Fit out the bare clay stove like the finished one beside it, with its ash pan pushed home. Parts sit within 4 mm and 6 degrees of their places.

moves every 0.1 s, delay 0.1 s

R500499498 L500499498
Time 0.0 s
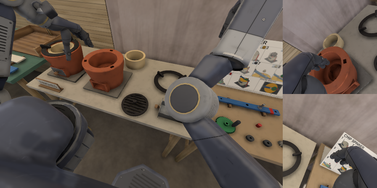C550 R577547354500600500547500588096t515488623i521606624m504606625r487607622l472604602e532549288 L441560361500600500453500412096t515512623i521394624m504394625r487393622l472396602e395563295

Re507505503
Re515512506
Re520515507 L501499499
Re524515507
Re524513506
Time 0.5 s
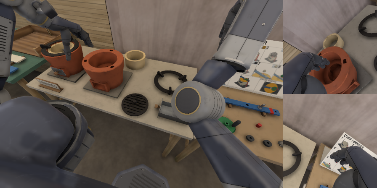C550 R577547354500600500547500588096t515488623i521606624m504606625r487607622l472604602e537553290 L441560361500600500453500412096t515512623i521394624m504394625r487393622l472396602e395563295

Re525512505 Le500500500
R501499498e526510504 Le500501500
Re526509502
Re519505501
hold
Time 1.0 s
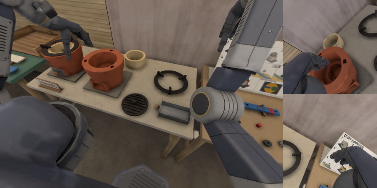C550 R577547354501600500547500588096t515488623i521606624m504606625r487607622l472604602e551560292 L441560361500600500453500412096t515512623i521394624m504394625r487393622l472396602e395563295

hold
hold
hold
R492508499500499500500t500501501i500499501m500498500r500498500l500499501
R482518499500497500500t500510501i500490501m500490500r500490500l500493504
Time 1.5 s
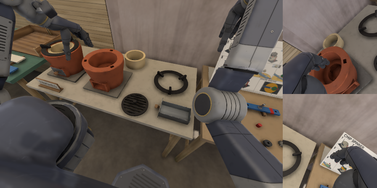C550 R576547354500600500547500588096t515488623i521606624m504606625r487607622l472604602e553560292 L441560361500600500453500412096t515512623i521394624m504394625r487393622l472396602e395563295

R474526499500492500500t500512501i500487501m500488500r500488500l500492504
R471529499500487500500t500515501i500487500m500488500r500488500l501492504
R472528499500484500500t500513500i500488500m500488500r500488500l501492503
R475525499500483500500t500512500i500488500m500488500r500488500l500492503
R477524499500483501500t500512500i500488500m500488500r500488500l500491502
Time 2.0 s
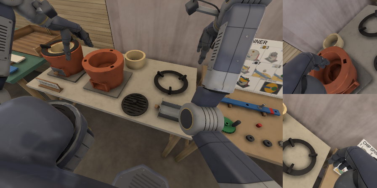C550 R562562354501600500527500596066t515507624i521587625m504589625r488589622l473592608e546573290 L441560361500600500453500412096t515512623i521394624m504394625r487393622l472396602e395563295

R476524499500483501500t500511500i500490500m500488500r500488500l500486501
R476524499500483500500t500509500i500496500m500498500r500494500l500491500
R476524499500483500500t500499500i500498500m500498500l500500499
R476523499500483501500t500503500i500496500m500498500r500498500l500498500
R476523499501483501500t501517496i500489498m500492498l500497500
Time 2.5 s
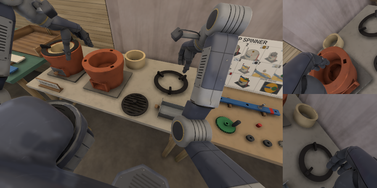C550 R548576355501600499494501600044t515518625i521576625m504578625r488577622l472581609e542585286 L441560361500600500453500412096t515512623i521394624m504394625r487393622l472396602e395563295

R477524499501483500500t500503500i500498500m500499500
R477524499500483500500t500497500i500503500m500499500
R476524499500482500500m500501501
R476524499500482500500
R476524499500483501500
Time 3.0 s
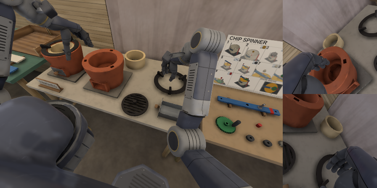C550 R534589355501600500461500592039t515521624i521574625m504574625r488575622l472577609e540593281 L441560361500600500453500412096t515512623i521394624m504394625r487393622l472396602e395563295

R476524499500483501500
R476523499500483500500
R476523499500483500500
R477524499500483501500
R477524499501483501500
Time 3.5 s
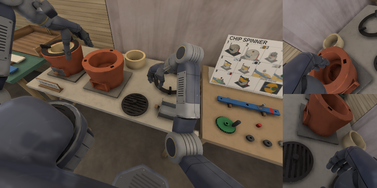C550 R521603355500600500433501574039t515520624i521574625m504574625r488575622l472577609e538598278 L441560362500600500453500412096t515512623i521394624m504394625r487393622l472396602e395563295

R476523499501483500500
R476523499500483500500
R476524499500483500500
R475525499500483500500
R473527500500485500500
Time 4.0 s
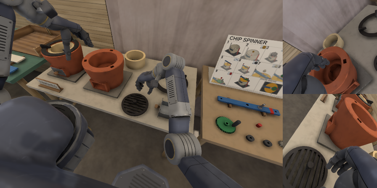C550 R507617355500600499412501547039t515520624i521574625m504574625r488575622l472577609e537598277 L441560361500600500453500412096t515512623i521394624m504394625r487393622l472396602e395563295

R472528500501488501500
R476524499501492501500
R482517499
R491508499500499500500
hold
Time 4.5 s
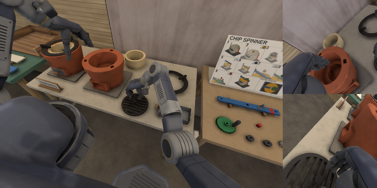C550 R494630355500600499405500532039t515520624i521574625m504574625r488575622l472577609e535596277 L441560361500600500453500412096t515512623i521394624m504394625r487393622l472396602e395563295

hold
R501499498
hold
R500504498t500504500i500496500m500496500r500496500l500495500
R501512497
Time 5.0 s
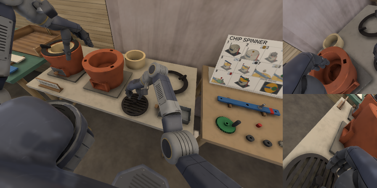C550 R494630355500600500405500532039t515520624i521574625m504574625r488574622l472577609e534596277 L441560361500600500453500412096t515512623i521394624m504394625r487393622l472396602e395563295

R501518496t500500501i500501500m500499500
R501521497t500507499i500497500m500498499l500499500
R500520498t500501500i500498500m500499500
R501515499t500507499i500496500m500497500
R501509499t500498500i500501500m500501500
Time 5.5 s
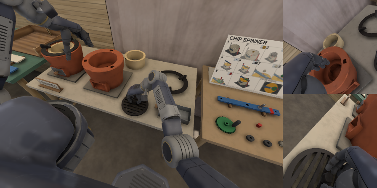C550 R494641355500600499405500532029t515526624i521569625m504570625r488571622l472572609e535599275 L441560361500600500453500412096t515512623i521394624m504394625r487393622l472396602e395563295

Ri500501500m500501500
R500500498m500501500
hold
hold
Rt500502500i500499500
Rt500507499i500497500m500499500
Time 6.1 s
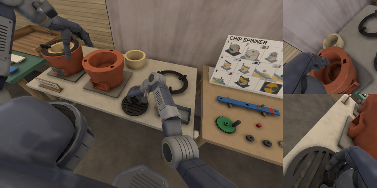C550 R494642354500600499405500532031t515524624i521570625m504570625r488571622l472572609e535600275 L441560361500600500453500412096t515512623i521394624m504394625r487393622l472396602e395563295

R501499498t501511498i500495499m500497499
R501498498t501508498
Rt500494501i500502500m500501500
Rt499490502i500504501m500502501
Rt499490502
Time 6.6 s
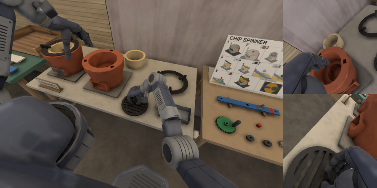C550 R494642354500600499405500532024t516529623i521567625m504569624r488571622l472572609e535600275 L441560361500600500453500412096t515512623i521394624m504394625r487393622l472396602e395563295

Rt500497501
Rt500502500i500499500m500499500r500498500l500498500
Rt500507500i500496500m500495500r500495500l500495500
R500500500r500495500l500495500
Rt500505500i500496500m500495500r500495500l500495500
Rt500505500i500495500m500495500r500495500l500495500
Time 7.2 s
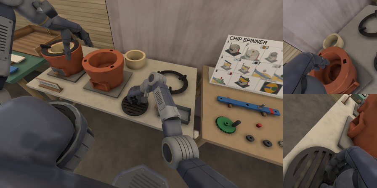C550 R494642355500600499405500532024t515528625i521566625m504566625r488566622l472568609e535600275 L441560361500600500453500412096t515512623i521394624m504394625r487393622l472396602e395563295

Rt500505500m500495500r500495500l500495500
Rt500505500i500495500m500495500r500495500l500494500
Rt500500499i500495500m500495500r500495500l500494500
Ri500500499m500495500r500495500l501494500
Ri500501500m500495500r500494500l501494500
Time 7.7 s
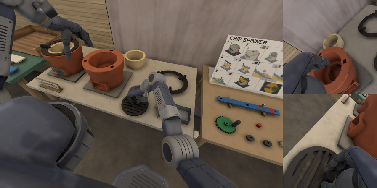C550 R494642355500600499405500532014t515531625i521561626m504559625r488559622l472560609e535600275 L441560362500600500453500412096t515512623i521394624m504394625r487393622l472396602e395563295

Ri500501500m500495500r500494500l500495500
Rm500495500l500497500
Rt501506499i500497499m500499499r500500499l500501500
Rt501515496i500493497m500498497r500501500
Rt502518495i499491497m500497497
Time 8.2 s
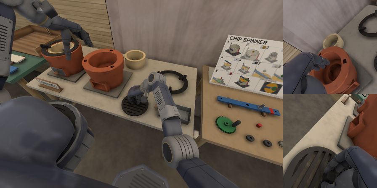C550 R494642355500600500405500532011t515531624i521561625m504554626r488552621l472554609e535600275 L441560361500600500453500412096t515512623i521394624m504394625r487393622l472396602e395563295

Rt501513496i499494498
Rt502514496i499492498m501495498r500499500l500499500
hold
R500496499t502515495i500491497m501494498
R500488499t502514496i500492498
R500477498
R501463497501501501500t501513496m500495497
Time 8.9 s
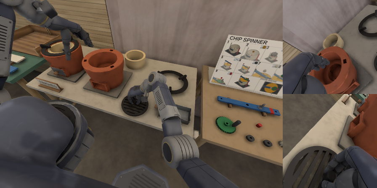C551 R494642354501600499405501532009t515533624i521560625m504554625r488552622l472554609e535600275 L441560361500600500453500412096t515512623i521394624m504394625r487393622l472396602e395563295

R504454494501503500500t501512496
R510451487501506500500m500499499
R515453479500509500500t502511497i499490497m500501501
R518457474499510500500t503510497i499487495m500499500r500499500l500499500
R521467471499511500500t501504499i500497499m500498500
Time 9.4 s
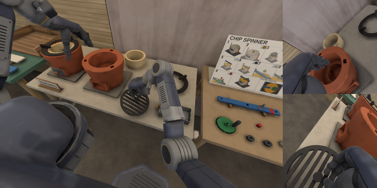C550 R498619349500600501409500541000t515542621i521555624m504551624r488552622l472554609e535601274 L441560361500600500453500412096t515512623i521394624m504394625r487393622l472396602e395563295

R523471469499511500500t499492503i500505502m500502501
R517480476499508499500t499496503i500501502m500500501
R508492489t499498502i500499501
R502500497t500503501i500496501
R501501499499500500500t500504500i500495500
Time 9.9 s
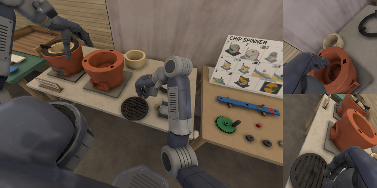C550 R507605337500600500416500554000t515538624i521555625m504551625r488551622l472553609e535606270 L441560362500600500453500412096t515512623i521394624m504394625r487393622l472396602e395563295

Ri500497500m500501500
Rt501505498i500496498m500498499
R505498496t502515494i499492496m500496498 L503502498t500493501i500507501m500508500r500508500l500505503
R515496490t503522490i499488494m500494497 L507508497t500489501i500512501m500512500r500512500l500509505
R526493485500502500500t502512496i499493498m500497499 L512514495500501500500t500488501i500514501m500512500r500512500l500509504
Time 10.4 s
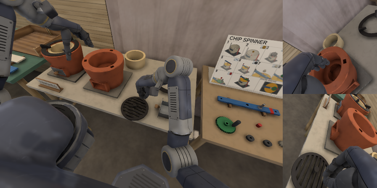C550 R508605337500600499416500554000t515543624i521552625m504550624r488551622l472553609e535606270 L441561362500600500453500412096t515510624i521396625m504396625r488395622l472397603e395563295

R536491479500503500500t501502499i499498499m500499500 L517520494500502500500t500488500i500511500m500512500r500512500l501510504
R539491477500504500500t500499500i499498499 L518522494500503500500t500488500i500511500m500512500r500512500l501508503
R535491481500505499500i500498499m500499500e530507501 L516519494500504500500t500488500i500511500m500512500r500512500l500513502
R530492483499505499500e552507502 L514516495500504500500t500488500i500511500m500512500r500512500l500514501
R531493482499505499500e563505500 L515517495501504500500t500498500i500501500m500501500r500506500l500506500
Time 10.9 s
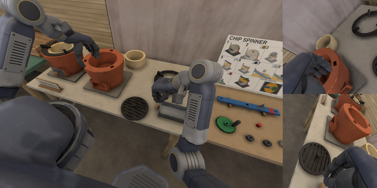C550 R525601327500600500420500560000t514542623i521552625m504550625r488551622l472553609e545610269 L449571359500600499449500414059t515491624i521417626m504416625r488416622l473413610e396571295

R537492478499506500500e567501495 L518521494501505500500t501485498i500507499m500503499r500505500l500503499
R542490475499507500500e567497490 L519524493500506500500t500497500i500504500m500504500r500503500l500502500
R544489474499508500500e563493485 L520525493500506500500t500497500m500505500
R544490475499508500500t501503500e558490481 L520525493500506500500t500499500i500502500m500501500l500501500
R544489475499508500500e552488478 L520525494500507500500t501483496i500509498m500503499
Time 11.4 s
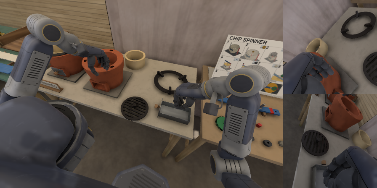C550 R546596315502600499428502569000t514542623i521552625m504549625r488551622l472553609e580610265 L459584357500600500440500420041t515480624i521425626m504424625r488425622l473423609e398580295

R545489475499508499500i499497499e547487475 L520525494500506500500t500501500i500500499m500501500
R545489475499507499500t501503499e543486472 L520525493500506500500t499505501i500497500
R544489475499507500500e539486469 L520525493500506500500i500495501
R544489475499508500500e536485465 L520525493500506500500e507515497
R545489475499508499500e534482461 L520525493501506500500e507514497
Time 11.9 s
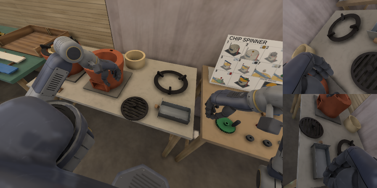C550 R571591302502600497439503579000t515542624i521552625m504550625r488551622l472553609e606604250 L470598354500600499431499428039t515480624i521426625m504425625r488425622l473423609e402590294

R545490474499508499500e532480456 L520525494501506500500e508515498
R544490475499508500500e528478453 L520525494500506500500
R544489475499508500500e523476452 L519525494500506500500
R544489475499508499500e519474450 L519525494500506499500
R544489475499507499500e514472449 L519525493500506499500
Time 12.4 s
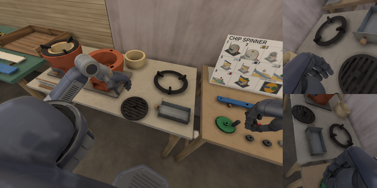C550 R595585288502600495452505588000t515542624i521552625m504550625r488551622l472553609e622593225 L481613351500600500423499436040t515480624i521426625m504425625r488425622l473423609e406598293

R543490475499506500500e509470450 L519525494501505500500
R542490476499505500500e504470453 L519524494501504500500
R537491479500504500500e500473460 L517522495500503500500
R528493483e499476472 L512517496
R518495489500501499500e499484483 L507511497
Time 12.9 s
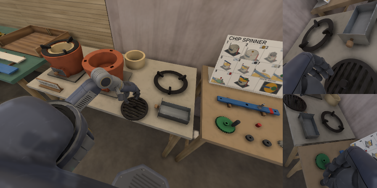C550 R619580276502600494462507592000t515542624i521552625m504550625r488551622l472553609e626577198 L491627348500600500417500444040t515480624i521426625m504425625r488425622l473423609e412606292

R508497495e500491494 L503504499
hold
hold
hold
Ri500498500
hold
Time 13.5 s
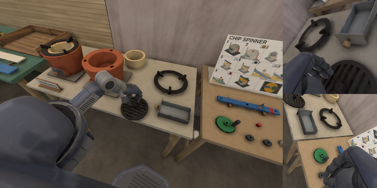C550 R624578273503600493463507592000t515542624i521553626m504550625r488551622l472553609e626572194 L494630348500600500417500443040t515480624i521426625m504425625r488425622l473423609e413607292

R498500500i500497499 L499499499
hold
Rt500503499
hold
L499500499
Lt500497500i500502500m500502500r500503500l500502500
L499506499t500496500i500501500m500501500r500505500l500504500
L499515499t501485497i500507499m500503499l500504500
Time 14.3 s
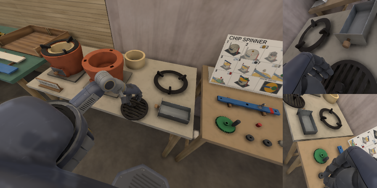C550 R623578273503600494463507592000t515542624i521552626m504550625r488551622l472553609e626572194 L493630347500600500417500443039t515480624i521426625m504426625r488426622l473424609e413607292

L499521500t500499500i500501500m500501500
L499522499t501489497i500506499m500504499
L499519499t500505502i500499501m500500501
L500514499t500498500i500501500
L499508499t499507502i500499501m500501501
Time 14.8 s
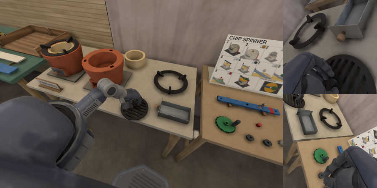C550 R624578273503600494463507592000t515542624i521552626m504550625r488551622l472553609e626572194 L493640347500600500417500444024t516470623i521432625m504429625r488430622l472427609e415611286

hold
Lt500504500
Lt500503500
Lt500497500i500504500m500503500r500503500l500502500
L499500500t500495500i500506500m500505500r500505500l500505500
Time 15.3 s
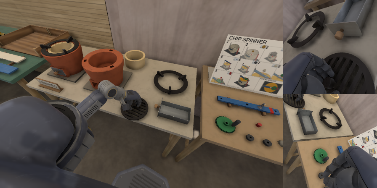C550 R624578273503600494463507593000t515542624i521552626m504550625r488551622l472553609e626572194 L493642347500600500418500443031t515476624i521430626m504430626r488430622l472427609e415612285

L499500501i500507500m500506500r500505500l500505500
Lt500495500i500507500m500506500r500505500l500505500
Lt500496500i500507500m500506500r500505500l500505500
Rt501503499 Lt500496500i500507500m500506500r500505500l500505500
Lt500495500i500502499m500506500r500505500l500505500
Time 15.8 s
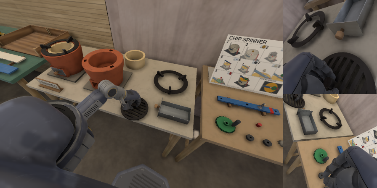C550 R624578273503600494463507592000t515542624i521552626m504550625r488551622l472553609e626572194 L493642348500600500418500443017t515470625i521439626m504438626r488437622l472434609e415612285

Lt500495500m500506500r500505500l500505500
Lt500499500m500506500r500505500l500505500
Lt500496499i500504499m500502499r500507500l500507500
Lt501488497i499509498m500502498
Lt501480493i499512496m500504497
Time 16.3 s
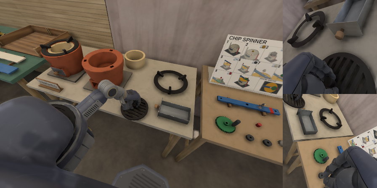C550 R624578273503600494463507592000t515542624i521552626m504550625r488551622l472553609e626572194 L493642348500600500417500443012t515469625i521439626m504444627r488445622l472443609e415612285

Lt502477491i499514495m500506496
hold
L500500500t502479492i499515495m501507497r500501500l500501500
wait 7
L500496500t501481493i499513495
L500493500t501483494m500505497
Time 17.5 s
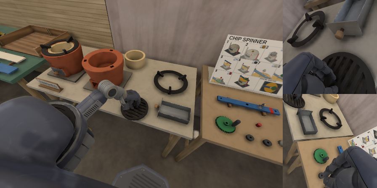C550 R624578273503600494463507592000t515542624i521552626m504550625r488551622l472553609e626572194 L493642348500600500418500443008t515465624i521440626m504445626r488450622l472447609e415612285

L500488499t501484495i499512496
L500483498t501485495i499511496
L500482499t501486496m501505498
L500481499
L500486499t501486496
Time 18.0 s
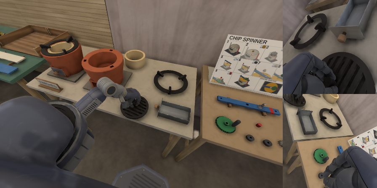C550 R623578273503600494463507592000t515542624i521552626m504550625r488551622l472553609e626572193 L493637347500600500418500443009t515466624i521440626m504444626r488450622l472447609e414610287

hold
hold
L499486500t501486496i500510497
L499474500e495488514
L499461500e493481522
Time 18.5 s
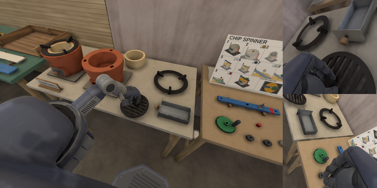C550 R623578273503600494463507592000t515542624i521552626m504550625r488551622l472553609e626572193 L493633348500600500418500443009t515466625i521440626m504444626r488450622l472447609e414609290

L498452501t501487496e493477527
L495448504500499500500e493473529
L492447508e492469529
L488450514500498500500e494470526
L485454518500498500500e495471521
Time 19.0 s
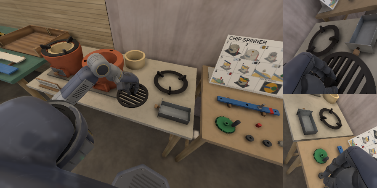C550 R623579273503600494463507592000t515542624i521552626m504550625r488551622l472553609e625573193 L491609350500600500418500443009t515466625i522440626m504444626r488450622l472447609e410596303

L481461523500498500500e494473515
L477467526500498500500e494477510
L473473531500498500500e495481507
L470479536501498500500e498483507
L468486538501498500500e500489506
